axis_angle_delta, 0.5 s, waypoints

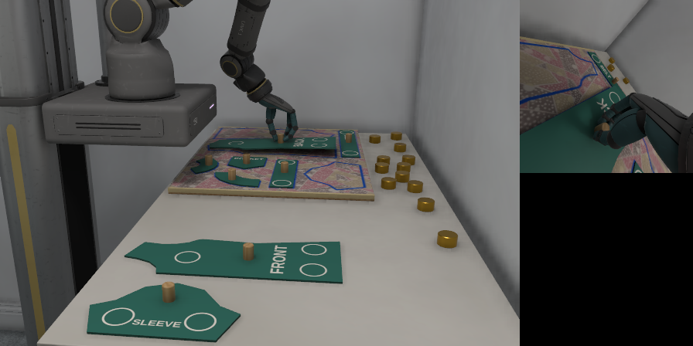R 321 242 41, 0 0 -100, 97 24 0, 9, tips 12 28 105, 18 49 106, 3 50 105. Base. Camera 423 -1047 365, -11 94 -31, 99 12 0

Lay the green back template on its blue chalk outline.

position: 0.0 0.0 -1.2; rotation: -0.01 0.00 1.00 1.0; gripper: 0.3; thumb: 0.0 0.2 0.0; index: 0.0 -0.2 0.0; middle: 0.0 -0.2 0.0
base: 0.0 0.0 0.0
